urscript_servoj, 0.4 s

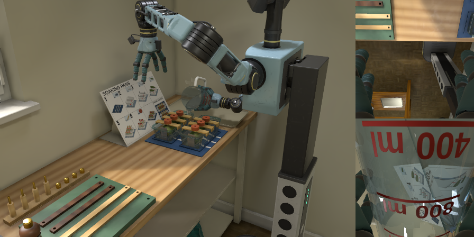R joints 19 62 -69 102 -75 -56 -26, 529 -290 136, 100 5 3, 1 34 -94, 112, tips 19 -59 130, 19 69 128, -19 69 128, -19 -62 131. L joints -4 125 26 104 129 -99 117, 385 339 465, 0 0 -100, 0 -100 0, 112, tips 19 66 131, 19 -66 131, -19 -66 131, -19 66 131. Torso joints 830. Base. Camera -353 1304 824, 50 -77 -41, -84 -54 -2
servoj([0.3296, 1.0796, -1.2101, 1.7795, -1.3075, -0.9688, -0.4490]) # right
rq_move(0) # right
set_thumb([0.019, -0.059, 0.130]) # right
set_index([0.019, 0.069, 0.128]) # right
set_middle([-0.019, 0.069, 0.128]) # right
set_ring([-0.019, -0.062, 0.131]) # right
servoj([-0.0642, 2.1751, 0.4562, 1.8202, 2.2556, -1.7255, 2.0397]) # left
rq_move(0) # left
set_thumb([0.019, 0.066, 0.131]) # left
set_index([0.019, -0.066, 0.131]) # left
set_middle([-0.019, -0.066, 0.131]) # left
set_ring([-0.019, 0.066, 0.131]) # left
set_torso([0.830])
set_base([0.000, 0.000, 0.0000])

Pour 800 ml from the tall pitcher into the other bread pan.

servoj([0.3315, 1.0864, -1.2082, 1.7961, -1.2988, -0.9700, -0.4918]) # right
rq_move(36) # right
set_thumb([0.018, -0.034, 0.132]) # right
set_index([0.019, 0.028, 0.134]) # right
set_middle([-0.019, 0.029, 0.134]) # right
set_ring([-0.019, -0.028, 0.134]) # right
servoj([-0.0604, 2.1717, 0.4544, 1.8231, 2.2541, -1.7265, 2.0404]) # left
set_base([0.000, 0.000, 0.0002])
